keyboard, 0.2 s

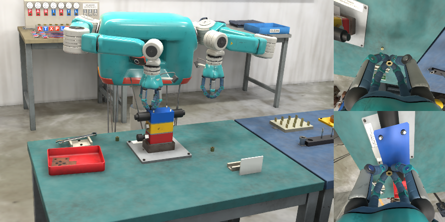R -35 530 1526, -1 100 0, -56 -1 -83, 12, tips 0 -13 123, 14 0 123, 0 12 123, -13 0 123. L 199 500 1606, 2 100 2, 5 -2 100, 5, tips 0 8 122, 10 0 122, 0 -10 121, -9 0 122. Base. Camera 707, 2 34 94, 100 -5 0

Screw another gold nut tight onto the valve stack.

R> x12 thumb 0 1 0 index -1 0 0 middle 0 -3 1 ring 2 0 1 L> x5 index 0 0 1 middle 1 1 -1 ring -1 0 1
